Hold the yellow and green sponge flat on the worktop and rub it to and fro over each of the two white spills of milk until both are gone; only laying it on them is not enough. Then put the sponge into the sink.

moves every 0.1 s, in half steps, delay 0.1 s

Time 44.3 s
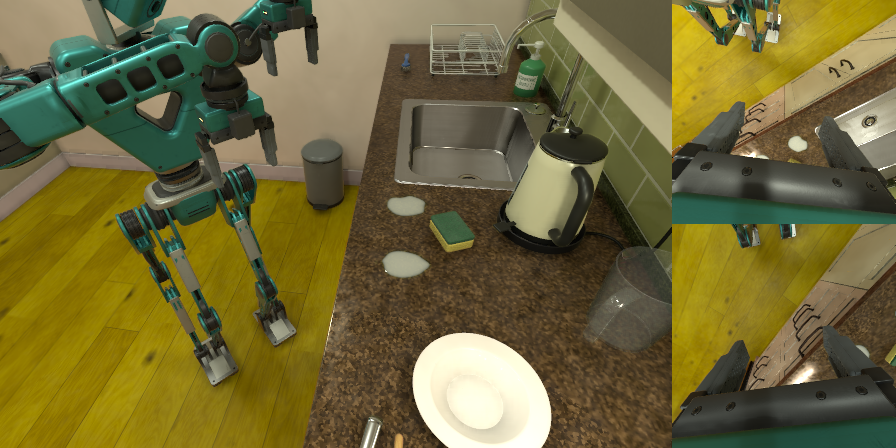C543 R454591386500600500581500558094e388551357 L472572460500600500581500558094e490531530

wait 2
L506500496497500501500
L514500490493498502500e503512503
L523498483489496502500e505518508
L532498477484494503500e507524509
L542500473480494503500e509532510
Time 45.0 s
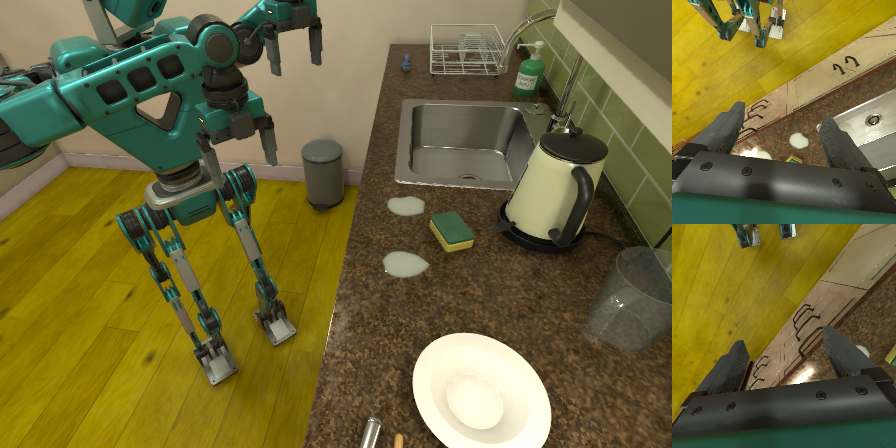C543 R454591386500600500581500558094e388551357 L476571457499600493580505560094e491535531

L553502470478492503500e512538509
L562504465476492502500e515542505
L569506461473492503500e518550502
L576512460474492501500e522558499
L581520459477492500500e522554491
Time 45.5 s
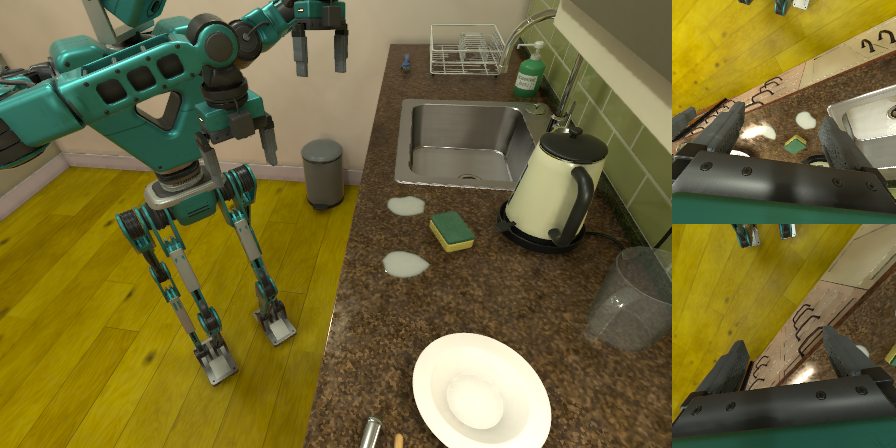C543 R454591386500600500581500558094e388551357 L493572447497595470575522562094e496548532

L584528456479492499500e524556485
L585534452481494495500e526554480
L584542450484496492500e529550474
L579546446486498491500
L574552444491500488500
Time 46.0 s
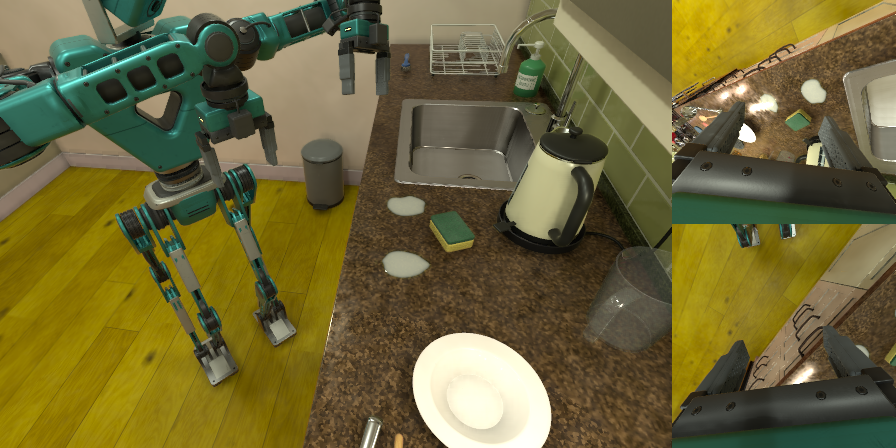C543 R454591386500600500581500558094e388550357 L516582435501589454573531561094e503563526

Re500502500 L568554442495502485500e527538455
L560554441498504482500e524526458
L553548443501504481500e522522452
L545548446503506480500e520518452
L539542450503508480500e516512455
